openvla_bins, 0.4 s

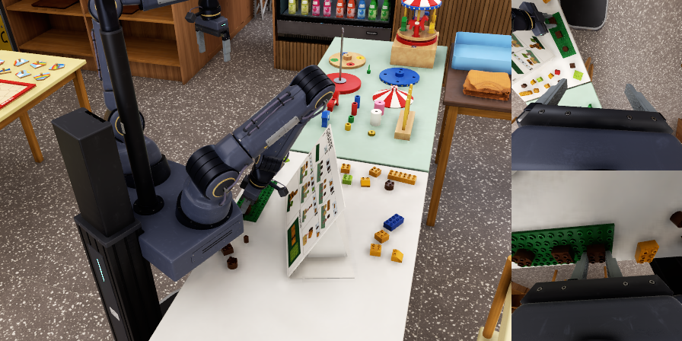R -35 118 1703, -34 67 66, -34 56 -75, 31. L -136 -385 1685, 5 81 58, -72 -37 58, 110. Base. Camera 1118, -5 -81 -58

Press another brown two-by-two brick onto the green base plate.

128 130 130 128 128 128 48 128 128 128 128 128 128 255 128 128 128
